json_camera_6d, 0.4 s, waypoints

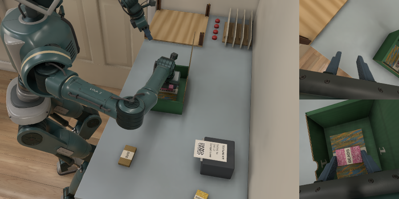R 77 -64 1365, 8 31 95, 98 15 -13, 59. L -3 -312 1474, 40 56 72, 21 71 -67, 40. Base. Camera 995, 0 -69 -72
{"right": {"position": [0.077, -0.064, 1.365], "rotation": [0.181, -0.939, 0.291, 0.981, 0.149, -0.128], "gripper": 0.059}, "left": {"position": [-0.003, -0.312, 1.474], "rotation": [0.892, -0.420, -0.167, 0.209, 0.710, -0.672], "gripper": 0.040}, "base": [0.000, 0.000, 0.000]}

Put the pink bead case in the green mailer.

{"right": {"position": [0.077, -0.051, 1.378], "rotation": [0.182, -0.939, 0.291, 0.980, 0.150, -0.129], "gripper": 0.055}, "left": {"position": [-0.003, -0.312, 1.474], "rotation": [0.892, -0.421, -0.167, 0.209, 0.710, -0.672], "gripper": 0.040}, "base": [0.000, 0.000, 0.000]}
